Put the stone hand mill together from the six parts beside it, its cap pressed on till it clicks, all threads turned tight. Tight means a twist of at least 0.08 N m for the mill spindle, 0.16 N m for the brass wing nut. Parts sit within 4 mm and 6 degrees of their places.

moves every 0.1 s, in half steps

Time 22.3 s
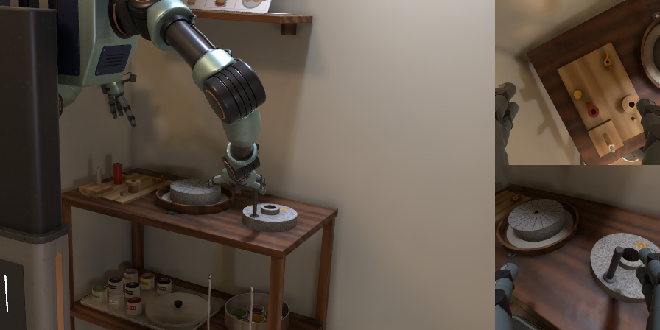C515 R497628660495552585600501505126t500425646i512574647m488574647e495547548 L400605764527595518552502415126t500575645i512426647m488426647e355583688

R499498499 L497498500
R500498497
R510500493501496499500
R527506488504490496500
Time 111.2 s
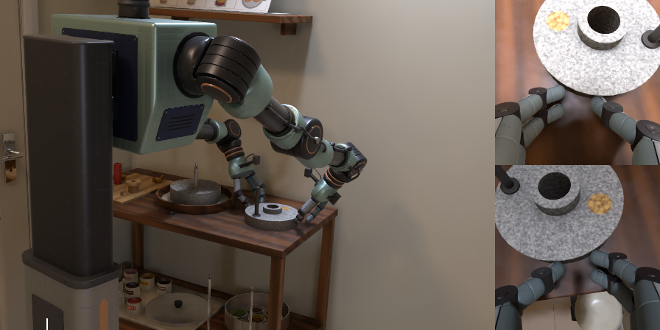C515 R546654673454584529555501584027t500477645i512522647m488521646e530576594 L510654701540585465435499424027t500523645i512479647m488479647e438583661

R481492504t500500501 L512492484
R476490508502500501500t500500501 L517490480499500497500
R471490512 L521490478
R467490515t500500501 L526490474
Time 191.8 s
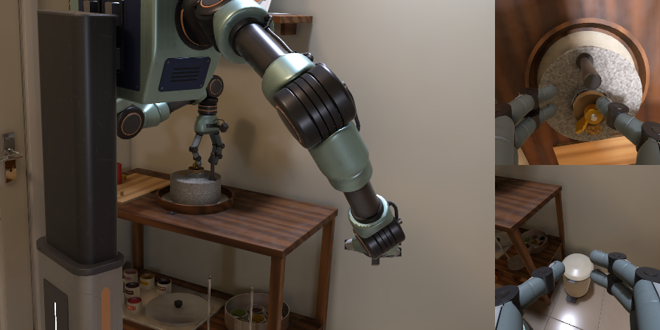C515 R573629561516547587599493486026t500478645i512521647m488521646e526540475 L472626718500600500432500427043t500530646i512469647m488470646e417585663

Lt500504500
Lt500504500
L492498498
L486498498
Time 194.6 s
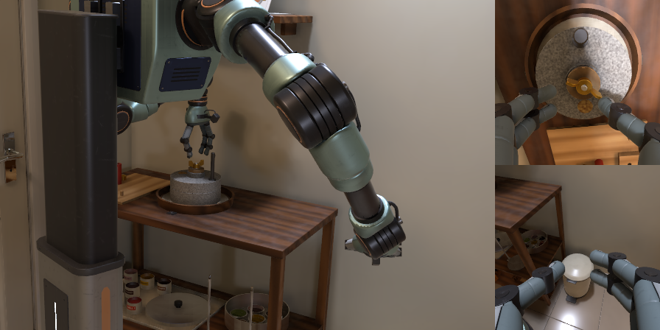C515 R573629561516547587599493486026t500478645i512521647m488521646e526540475 L463619721501600503441503419045t500531645i512469647m488470646e406583668

L422494526520424490500
L417508528523418489500t500501500
L418514530523414489500t500501500
L417514532523410489500
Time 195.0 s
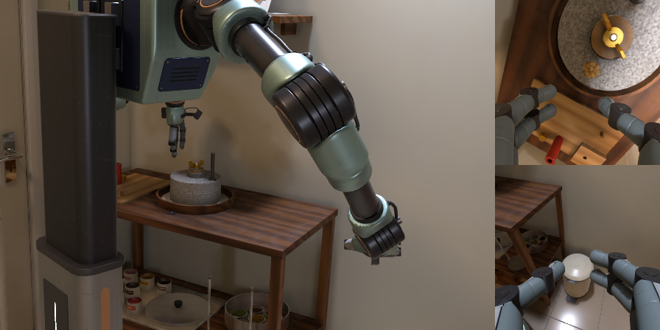C515 R573629561516547587599493486026t500478645i512521647m488521646e526540475 L445620728502598521500521402045t500532645i512469647m488470646e382577669

L420514529522414490500
L418514530524412491500
L420514531525412489500
L420514531525414489500
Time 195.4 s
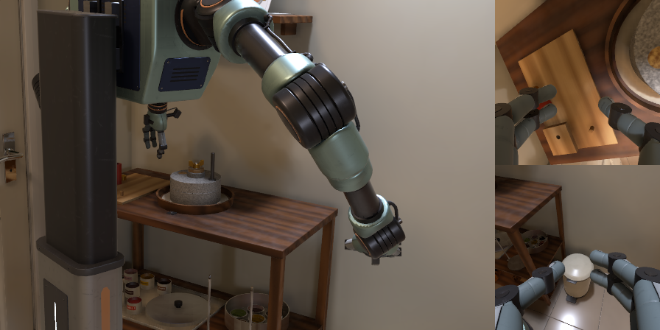C515 R573629561516547587599493486026t500478645i512521647m488521646e526540475 L428623735490593536560535428045t500532645i512469647m488470646e369569669

L420514531524414491500
L419512533524412491500
L424512531522418490500
L428512528522422490500
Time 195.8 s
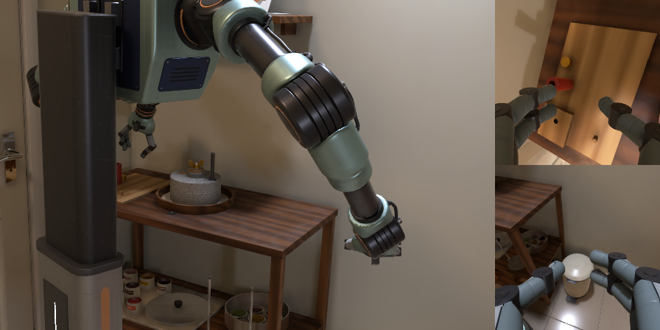C515 R573629561516547587599493486026t500478645i512521647m488521646e526540475 L410626742472588539592537484045t500532645i512469647m488470646e366566670

L444508521517440492500
L466506513511462496500
L484502506505482498500
hold
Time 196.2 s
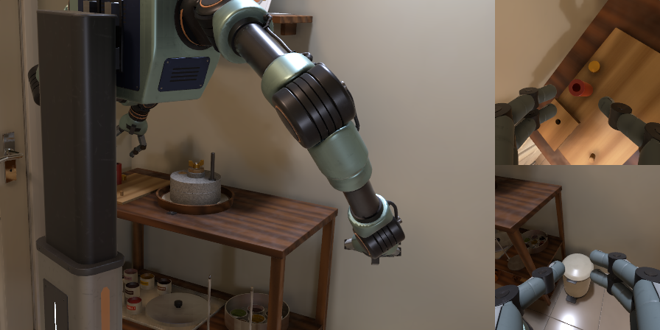C515 R573629561516547587599493486026t500478645i512521647m488521646e526540475 L402628746463586536593533517045t500532645i512469647m488470646e366566671

hold
L499498497
hold
hold
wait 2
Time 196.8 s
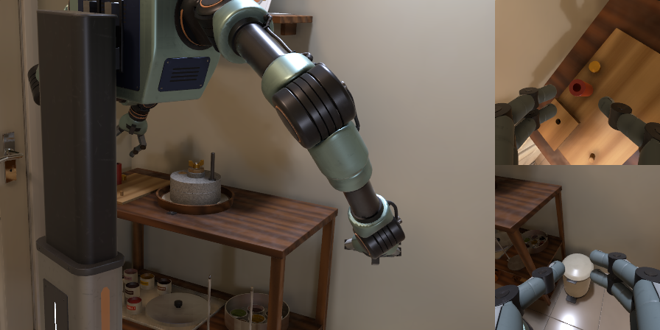C515 R573629561516547587599493486026t500478645i512521647m488521646e526540475 L402628746463586536593533517045t500532645i512469647m488470646e366566671

L487514500503504484500i500501499
L477530503505508465500t500496500i500504499m500503500
L472542505505510456500t500497500i500502500
L474548508505510456500t500496499i500504499m500504499
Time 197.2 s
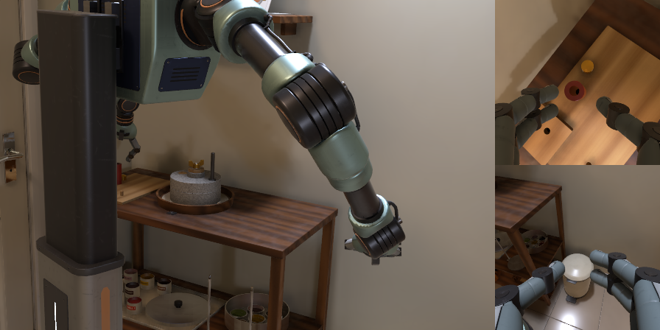C515 R573629561516547587599493486026t500478645i512521647m488521646e526540475 L398635747487590541599509512040t500529645i512472646m488472646e355552673

L482542511504506471500t500500501i500500501m500500501
L492530512m500500501
L499522511t500501501
L501516507500500500500
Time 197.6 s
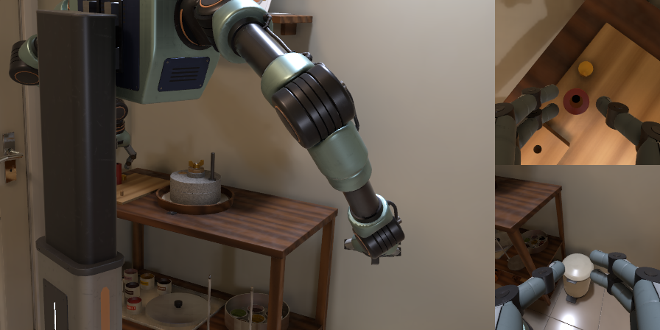C515 R573629561516547587599493486026t500478645i512521647m488521646e526540475 L397642750495591542599500510040t500529646i512472647m488472647e353552671

L501508503
Li500500499m500500499
hold
L498498499
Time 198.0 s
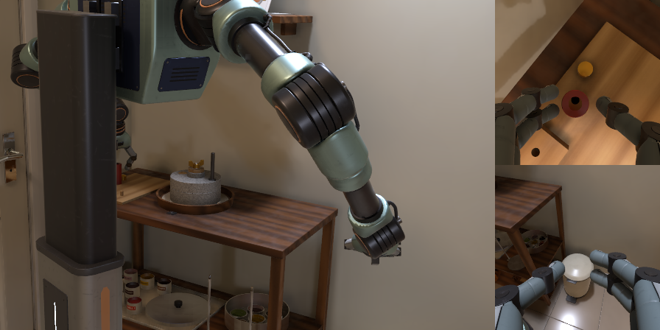C515 R573629561516547587599492486026t500478645i512521647m488521646e526540475 L397643750495591542599500510040t500529646i512472646m488472646e354554671

Lt500495500i500504500m500504500
Lt500494499
Lt500494499i500504500m500504500
Lt500495500i500505500m500505500
Lt500496500i500505500
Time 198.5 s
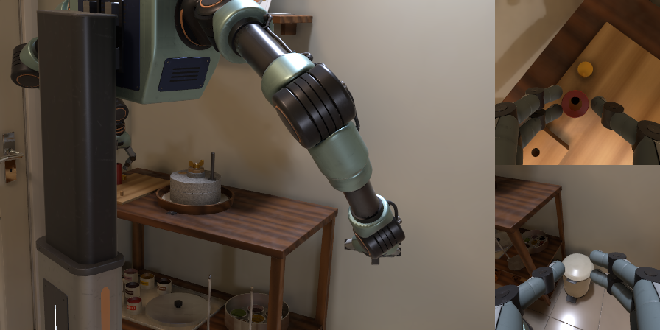C515 R573629561516547587599493486026t500478645i512521647m488521646e526540475 L397643750495591542599500510030t500523645i512476646m488476646e354554671

Lt500496500m500504500
Lt500495500i500505500m500504500
Li500505500m500504500
Lt500501500i500499500m500504500
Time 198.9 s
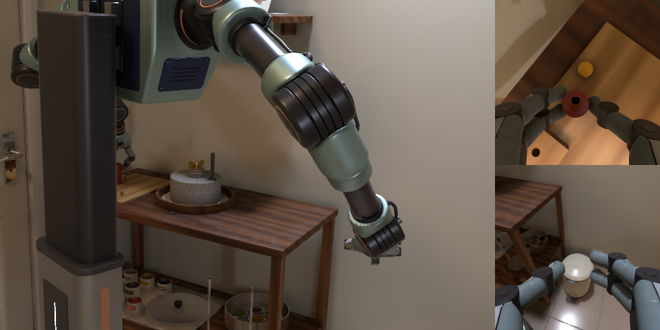C515 R573629561516547587599493486026t500478645i512521647m488521646e526540475 L397643750495591542599500510020t500519646i512481647m488481647e354554671

Lt500498499i500501499m500501499
Lt500493498i500505499m500503499
Lt500490497i500507498m500504498
L498494499t500493498i500505499m500504499
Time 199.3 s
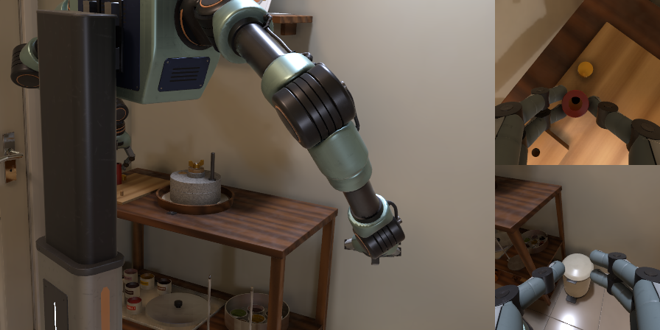C515 R573629561516547587599493486026t500478645i512521647m488521646e526540475 L397643750495591542599500510019t500517645i512481647m488482646e354554671

L498474499t500493498i500507498m500505499
L503452497
L518438489500506500500
L538430480500510500500
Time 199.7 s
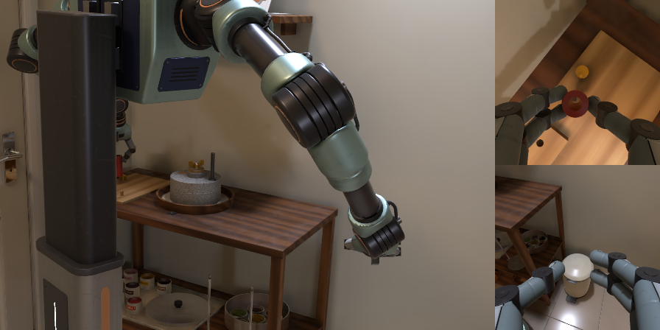C515 R573629561516547587599492486026t500478645i512521647m488521646e526540475 L398634749496590543600500509018t500517645i512481647m488482646e351541677

L559440468498516499500
L579450457498522499500
L585454453500524500500
L587454454500524500500
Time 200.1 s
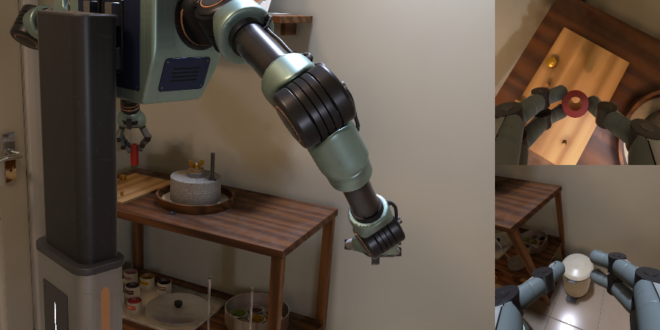C515 R573629561516547587599493486026t500478645i512521647m488521646e526540475 L415623741502591542600500494018t500517645i512481647m488483646e353529684

L584458455498522499500
L584458455501522498500t500492497m500505498
L586458456501524498500
L586458456500524500500
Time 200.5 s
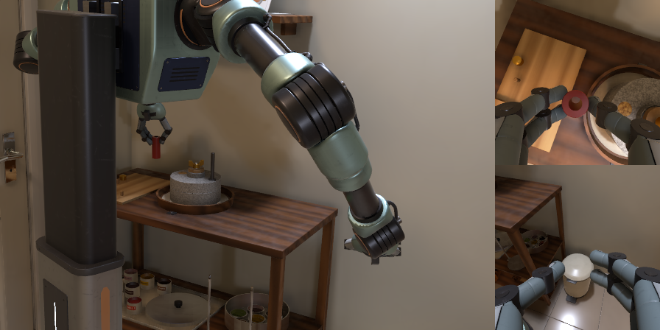C515 R573629561516547587599492486026t500478645i512521647m488521646e526540475 L431615732509591541598500479018t500517645i512481647m488483646e355548677

L590456453500524500500
L587458454500524500500
L584458455500524500500
L587456454500524500500
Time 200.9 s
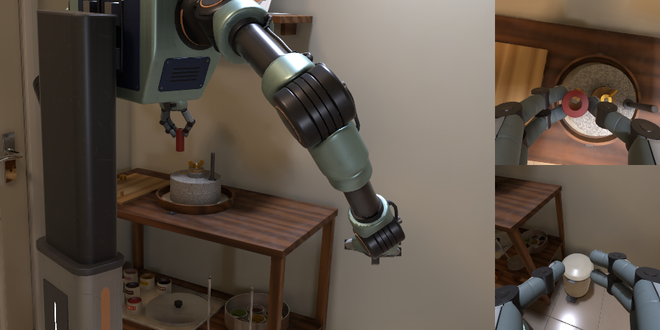C515 R573629561516547587599493486026t500478645i512521647m488521646e526540475 L453604721517591538591500459018t500517645i512481647m488483646e374574667

L584458455500522500500
L584460455500522500500
L576474460500524500500
L562494467500522500500
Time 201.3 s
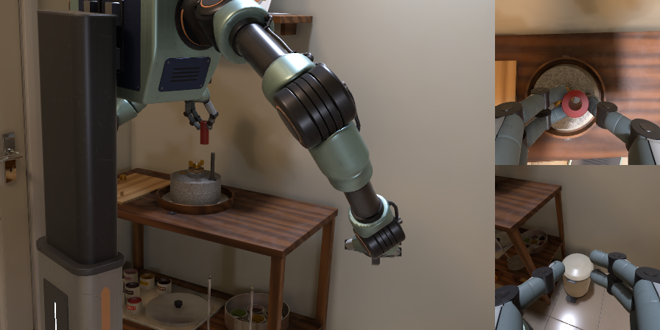C515 R573629561516547587599493486026t500478645i512521647m488521646e526540475 L472596712524591535583500444018t500517645i512481647m488483646e404588656

L536512479500518500500
L513524491501512498500
L499522497501506498500
hold
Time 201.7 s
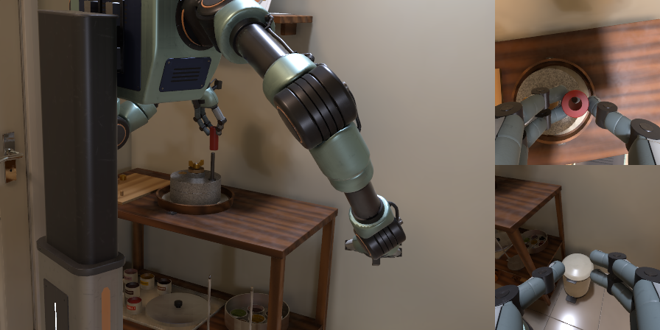C515 R573629561516547587599493486026t500478645i512521647m488521646e526540475 L478600709527591533577500436018t500517645i512481647m488483646e409590649

L497500501
hold
hold
hold
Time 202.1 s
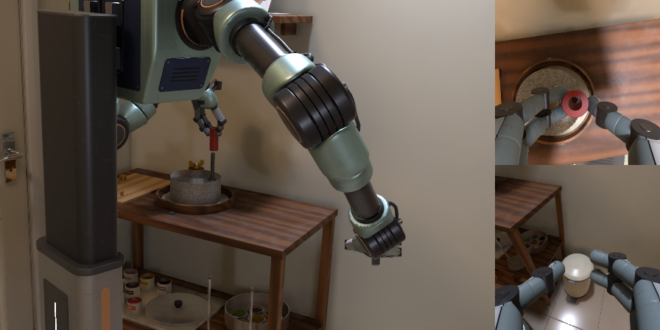C515 R573629561516547587599493486026t500478645i512521647m488521646e526540475 L478600709527591533577500436018t500517645i512481647m488483646e409590649

hold
L493498501
hold
hold
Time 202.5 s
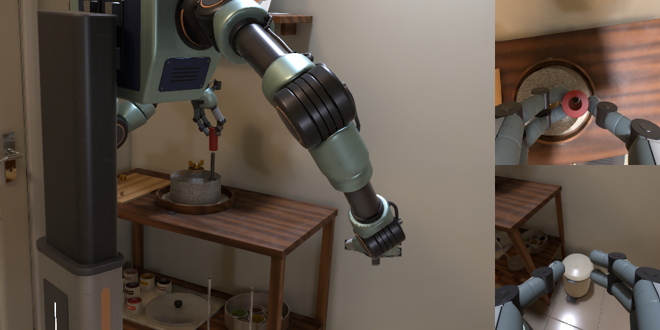C515 R573629561516547587599493486026t500478645i512521647m488521646e526540475 L477600709527591533577500436018t500517645i512481647m488483646e409590650

hold
hold
L498500499499500502500
L496502498498500504500
L496504498
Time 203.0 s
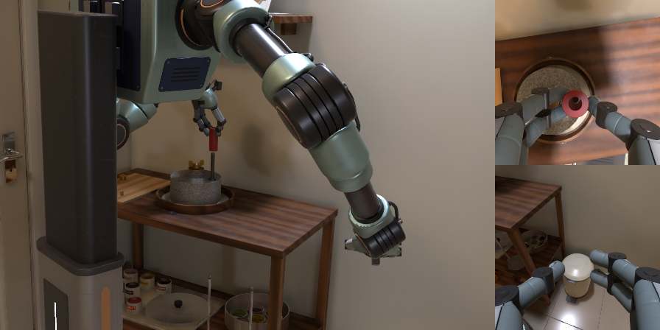C515 R573629561516547587599493486026t500478645i512521647m488521646e526540475 L477601709526591532577501436018t500517645i512481647m488483646e410590649

L496506498
L496506498
L497506501
L497508501
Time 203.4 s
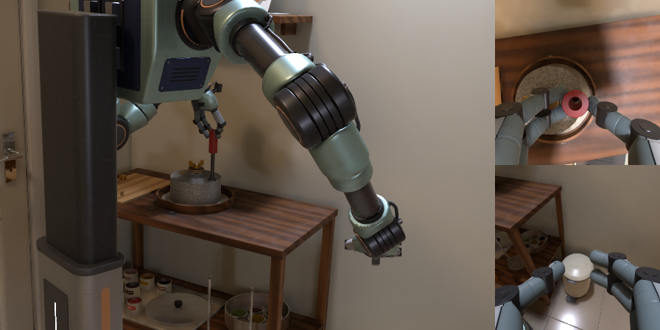C515 R573629561516547587599493486026t500478645i512521647m488521646e526540475 L478602709525591532577501436018t500517645i512481647m488483646e410591648

L496508500
L496508500
L497506501
hold
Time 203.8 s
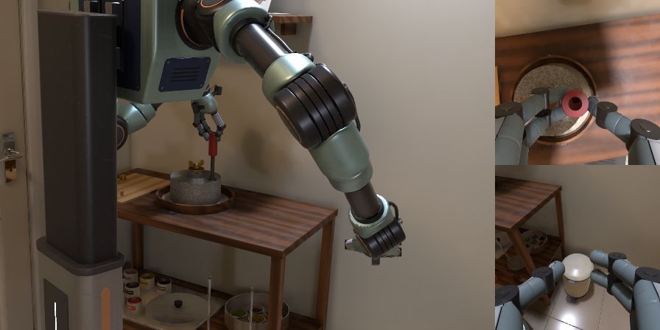C515 R573629561516547587599493486026t500478645i512521647m488521646e526540475 L477604709525591532577501436018t500517645i512481647m488483646e409591648

hold
L496518498
L496540498i500508497m500504499
L496556498
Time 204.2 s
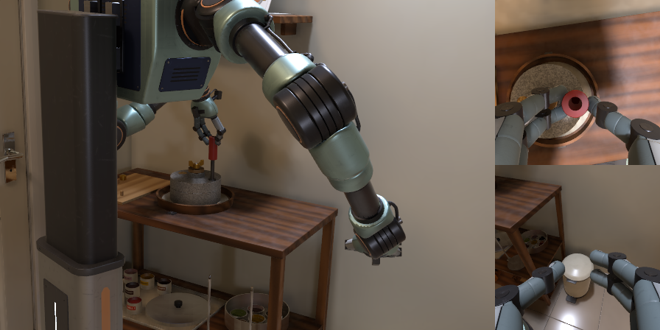C515 R573629561516547587599493486026t500478645i512521647m488521646e526540475 L477609709525591532577501436018t500517645i512481647m488483646e408591646

L498562499
L498554499
L496540500
L496528500
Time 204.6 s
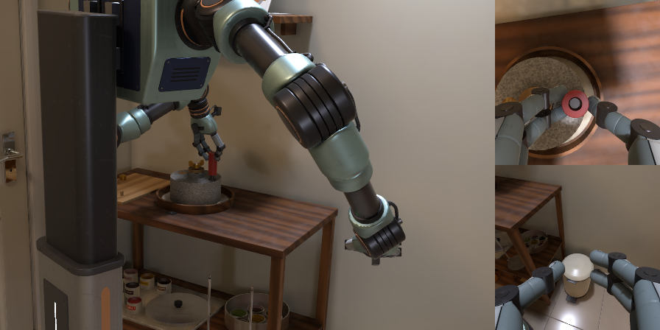C515 R573629561516547587599493486026t500478645i512521647m488521646e526540475 L478620709525591532577501436018t500517645i512481646m488482646e406592641

L496520500
L496510498m500505498
Lt500491496
Lt500490496i500509497m500506498
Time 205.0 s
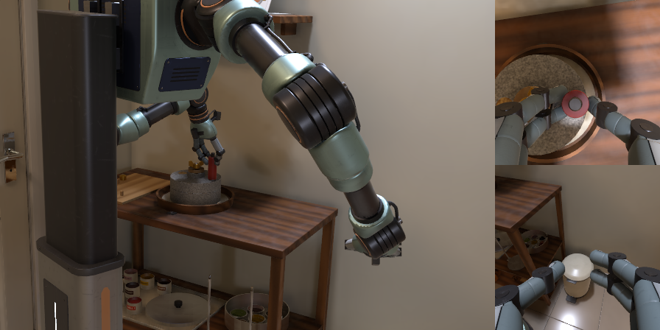C515 R573629561516547587599493486026t500478645i512521647m488521646e526540475 L477623709525591532577501436018t500517645i512481646m488483646e405592640

hold
Lt500488495i500511496m500508497
L497502501t500482492i500516494m500513496
L499502502t500481491i500517494m500514495
L498500504t500481491
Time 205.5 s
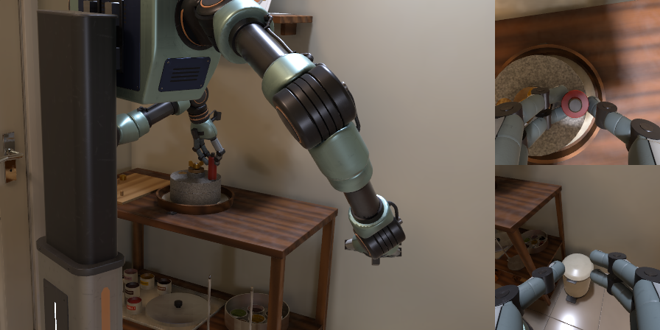C515 R573629561516547587599493486026t500478645i512521647m488521646e526540475 L478623709525591532577501436017t500516645i512482646m488483646e405592640

L500500504
L502500505
L501500507
L501500507
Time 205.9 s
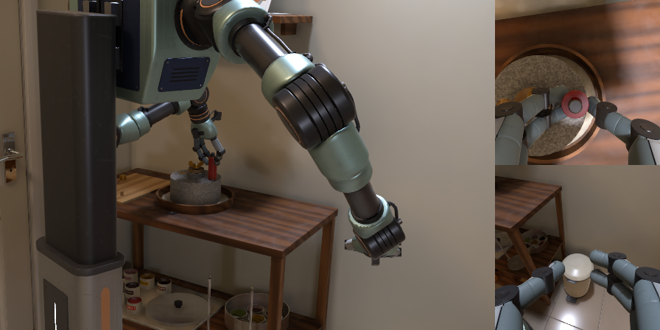C515 R573629560516547587599493486026t500478645i512521647m488521646e526540475 L478623709525591532577501436017t500516645i512482646m488483646e406592641

hold
L500500504
hold
L499500502
hold
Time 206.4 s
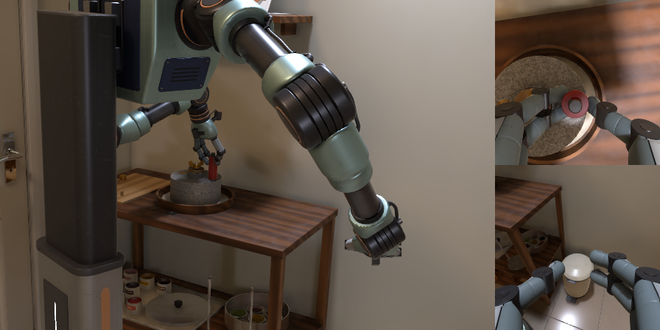C515 R573629561516547587599493486026t500478645i512521647m488521646e526540475 L478623710525591532577501436017t500516645i512482646m488483646e406592641

hold
Lt500490496i500509497m500507498
Lt500499500i500501500m500501500
Lt500501500i500499500m500498500
Lt500502500i500497500m500497500
Lt500503500i500497500m500496500
Lt500509500i500492500m500492500
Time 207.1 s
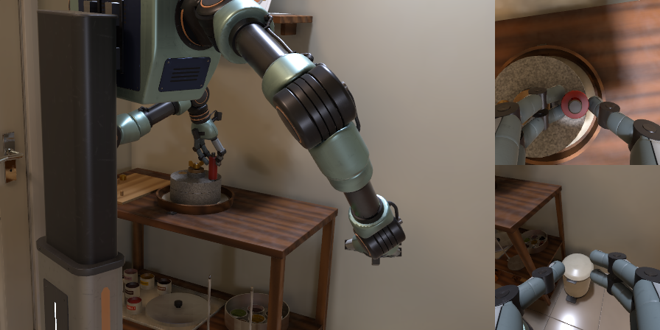C515 R573629561516547587599493486026t500478645i512521647m488521646e526540475 L478624710525591532577501436024t500520645i512478647m488479646e406592641

Lt500510500i500494500m500492500
hold
Li500498500
hold
hold
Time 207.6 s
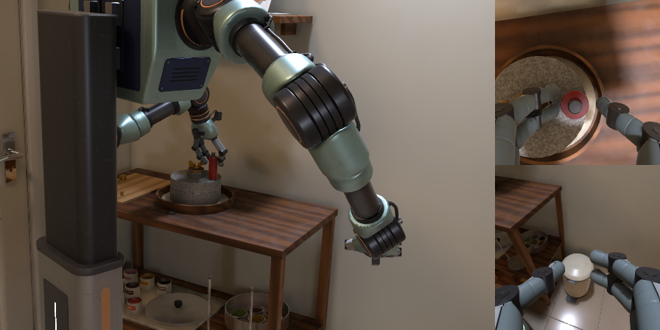C515 R573629561516547587599493486026t500478645i512521647m488521646e526540475 L478623710525591532577501436040t500529645i512472647m488472646e406592641

hold
L496490500
L496472500
L498454499
L498442499
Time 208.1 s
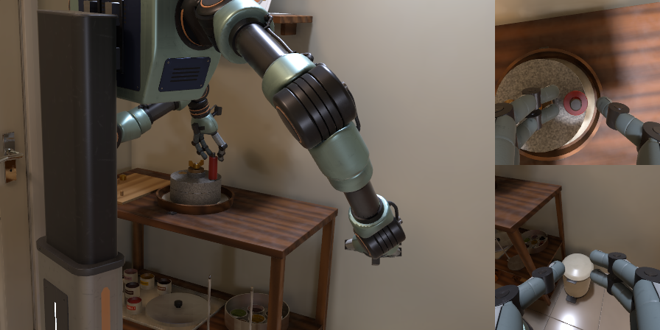C515 R573629561516547587599493486026t500478645i512521647m488521646e526540475 L478618710526591532577501436040t500529645i512472647m488472646e406592643

L496446500
L497456501
L498472499
hold
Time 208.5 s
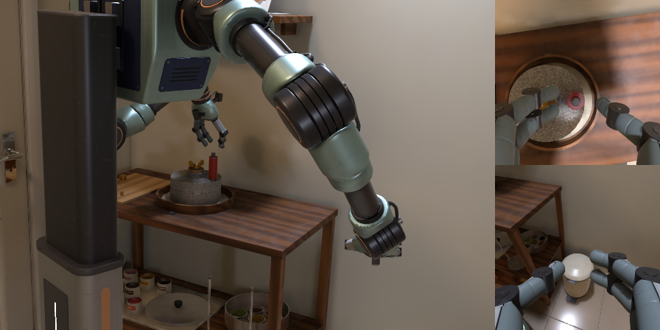C515 R573629561516547587599493486026t500478645i512521647m488521646e526540475 L478609710525591532577501436040t500529645i512472647m488472646e408591646

hold
hold
B501499495
B504497481
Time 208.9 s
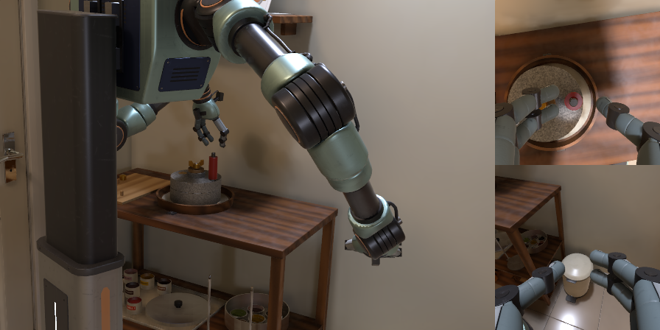C515 R573629559517547587599493485026t500478645i512521647m488521646e526540475 L480609709526591532576501435040t500529645i512472647m488472646e409591646

L498498499 B507495463
B509493450
B510492446
B510492451
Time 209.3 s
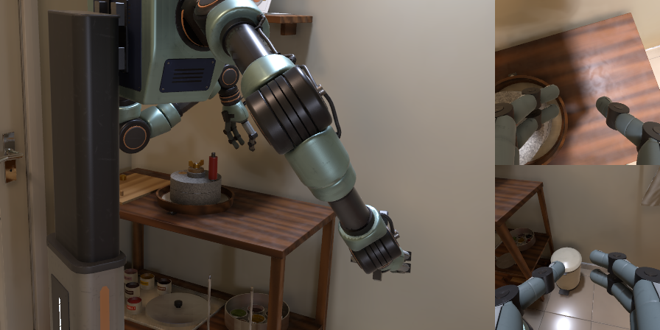C515 R575629540530547583595493470026t500478645i512521647m488521646e516540464 L505608702530591528566501425040t500529645i512472647m488472646e424591650

B507494464
B503498482
hold
hold
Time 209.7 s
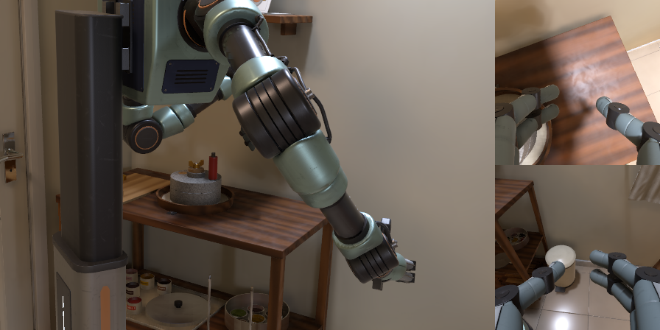C515 R574629533534547582594493466026t500478645i512521647m488521646e511540459 L513608698531591526562501422040t500529645i512472647m488472646e431591651

hold
hold
hold
hold
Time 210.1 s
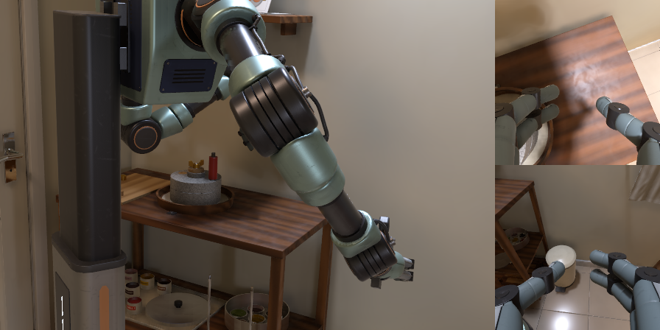C515 R574629533534547582594493466026t500478645i512521647m488521646e511540460 L513608699531591526562501422040t500529645i512472647m488472646e431591651

hold
hold
hold
L484488509502492502500t500498500i500502500m500501500
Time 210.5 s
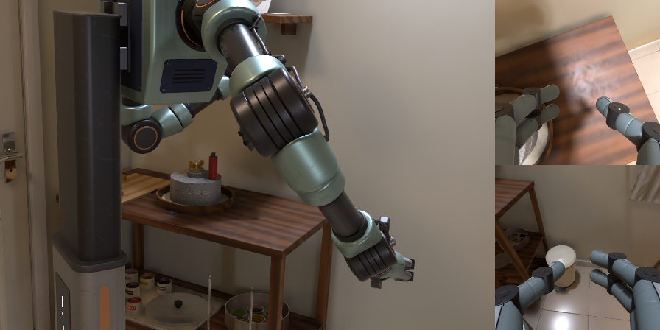C515 R574629533534547582594493466026t500478645i512521647m488521646e511540460 L512608699531591526562501422040t500529645i512472647m488472646e431591651

L467482517501484506500
L443494532500476508500t500491498i500507498m500506499
L422514546502474511500t500499500i500502500m500501500
L408524553501472513500t500492498i500507499m500506499
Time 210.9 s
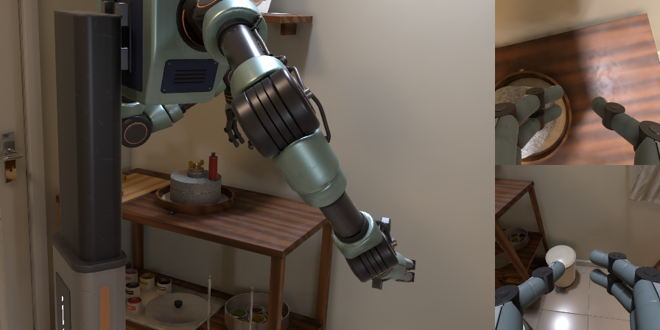C515 R575629533534547582594493466026t500478645i512521647m488521646e511540460 L499609707519593532575507434031t500524644i512476646m488475646e423589659

L406528555502472511500t500502501i500498501m500500501
L408528555502470511500
L410526552502472511500m500498501
L410524552501472513500
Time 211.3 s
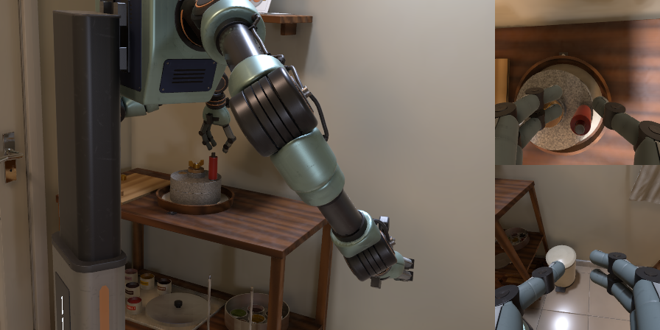C515 R574629533534547582594493466026t500478645i512521647m488521646e511540460 L479615719504593536587514452033t500525645i512475647m488476646e404579673

L410524552501472513500
L410526553502470511500
L410526553502472511500
L410526553501472513500
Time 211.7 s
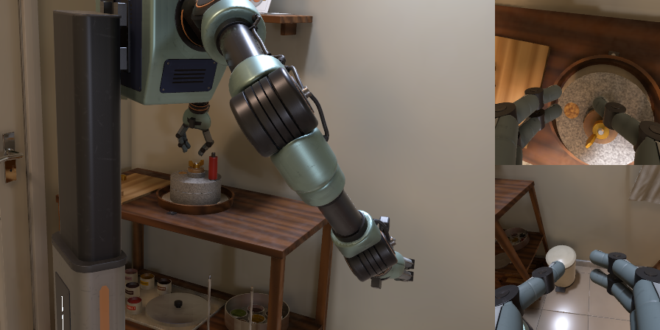C515 R574629533534547582594493466026t500478645i512521647m488521646e511540460 L459621731488593536593523472033t500525645i512475647m488475646e391564684

L412526552501472513500
L412526552504472511500
L410524553504472511500
L410524552502472511500
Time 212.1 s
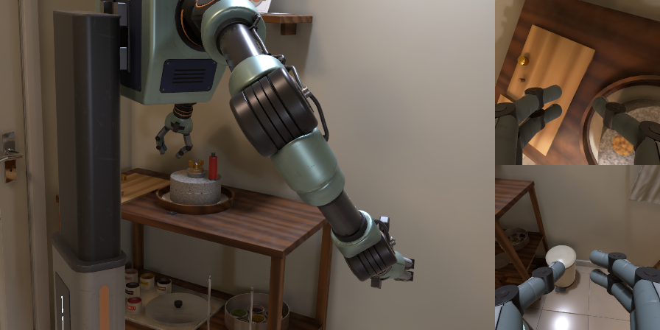C515 R574629533534547582594493466026t500478645i512521647m488521646e511540460 L439627742473590533595531493033t500525645i512475647m488475647e387554689

L408526553501470513500
L410526552501472513500
L412526552502472511500
L417524551504474511500
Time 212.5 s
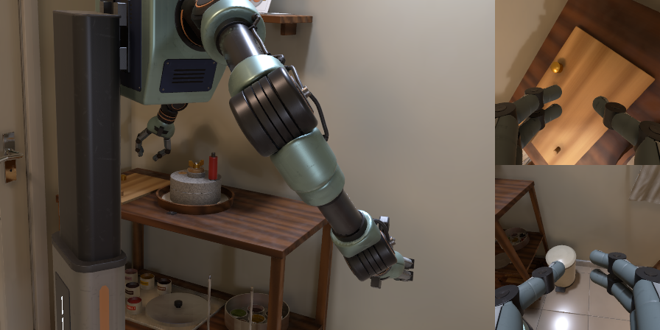C515 R574629533534547582594493466026t500478645i512521647m488521646e511540460 L422632752460588527592538511033t500525645i512475647m488475647e387553690

L422526546504474511500
L442528532502480509500
L463526518501486506500
L482516506
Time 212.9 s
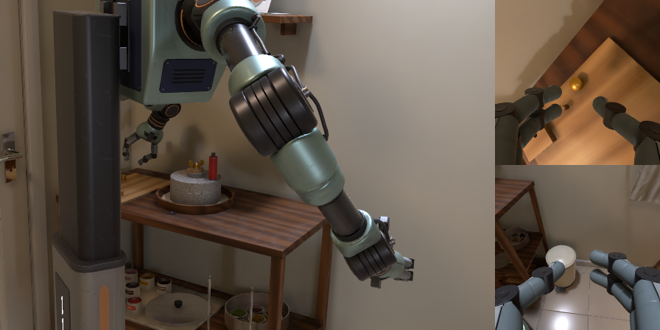C515 R574629534534547582594493466026t500478645i512521647m488521646e511540460 L408639760450584520586544526033t500525645i512475647m488475647e393559689

hold
hold
hold
hold
hold
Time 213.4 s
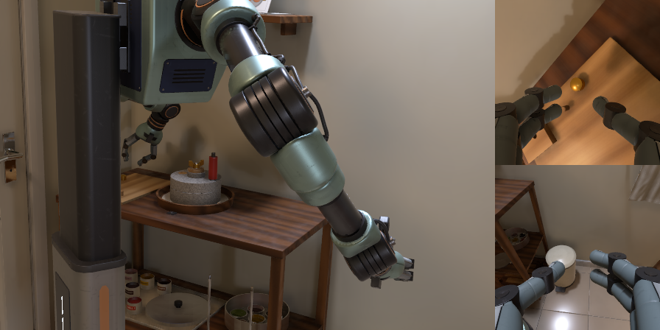C515 R574629533534547582594493466026t500478645i512521647m488521646e511540460 L408639760450584521586544526033t500525645i512475647m488475647e393559689

L500498500
hold
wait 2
L489506502497492485500
L478514505493484470500
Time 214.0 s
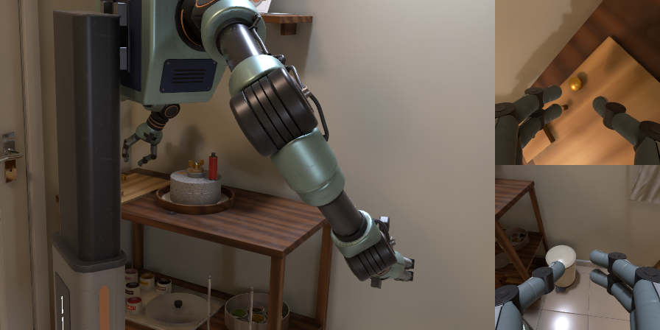C515 R574629533534547582594493466026t500478645i512521647m488521646e511540460 L408640760454587519587541528033t500525645i512475647m488475647e392558690

L467520511488480454500
L460526512484476445500
L462526512487474448500
L469530511491478457500
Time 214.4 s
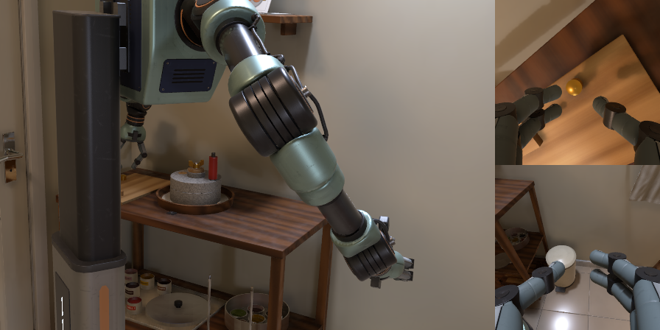C515 R574629533534547582594492466026t500478645i512521647m488521646e511540460 L402645762481598505591516539033t500525645i512475647m488475647e389550693

L480530508493486470500
L493528503495494485500
L498526500499498496500
L498522498
